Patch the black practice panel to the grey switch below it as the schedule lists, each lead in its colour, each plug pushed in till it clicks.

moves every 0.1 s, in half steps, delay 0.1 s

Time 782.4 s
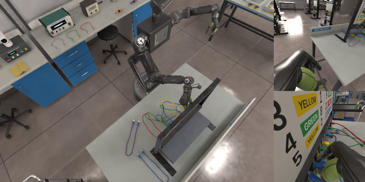C560 R587780365544577453426500432005t513534623i516563626m507545563r490543556l478541551e522774439 L657760551446577465446500584014t515474624i515433626m507456574r490460566l479461560e617758628

Rt500497500i500504500
hold
Ri500504501
Rt500497501i499505501
Rt500496501
R496498499
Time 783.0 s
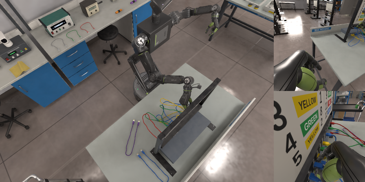C560 R587780365544576453426500432006t514533623i516564626m507545563r490543556l478541551e522774439 L657760551446577465446500584014t515474624i515433626m507456574r490460566l479461560e617758628

R494494501i499505501
R491486505t500491501i499509500m500500502r500499502l500500501
R484476514t501490502m500500504r500500504l500499504
R474466524t501491501m500500506r500499504l500499503
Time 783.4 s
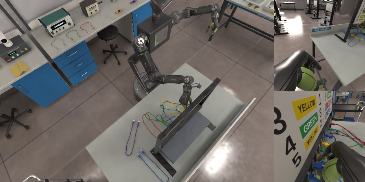C560 R586777367544577453426500432016t514527624i515571626m507545565r490542558l478541553e521774439 L657760551446577465446500584014t515474624i515433626m507456574r490460566l479461560e617758628

R459458540t501497501i500500499m499500506r501497504l501498505
R449456553t500502500i500496500m499500506r500498504l501500503
R445460558t500504500i500495500m500499505r500498504
R445464556r500500502l500500502e470512496
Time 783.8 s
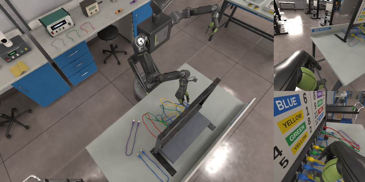C560 R576768377544576452426500432017t515525625i515570626m506544572r490540563l478540557e516778439 L657760551446577465446500584014t515474624i515433626m507456574r490460566l479461560e617758628

R457472542r500500502
R474482526r500500502
R488492512r500500502l501500501
hold
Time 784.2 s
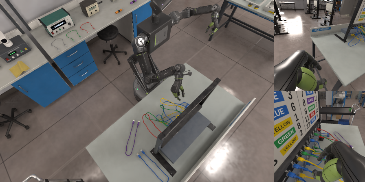C560 R570765384544576453426500432015t515526625i515568626m507544574r490540566l478539559e512779438 L657760551446577465446500584014t515474624i515433626m507456574r490460566l479461560e617758628

Rl501500501
hold
hold
B502494497
B505485492
